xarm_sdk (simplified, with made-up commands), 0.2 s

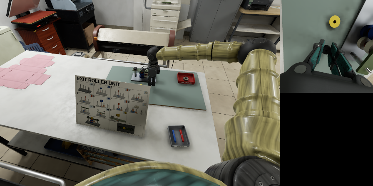R 770 -418 66, 0 0 -100, 86 -51 0, 22. Base. Head -24 46. Camera 124 -34 721, 64 -28 -72, -41 -91 0
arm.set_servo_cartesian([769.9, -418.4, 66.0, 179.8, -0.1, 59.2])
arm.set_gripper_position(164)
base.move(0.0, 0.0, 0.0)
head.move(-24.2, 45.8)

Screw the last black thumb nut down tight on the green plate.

arm.set_servo_cartesian([771.3, -419.0, 91.4, 179.9, -0.2, 69.9])
arm.set_gripper_position(6)
head.move(-24.1, 45.7)
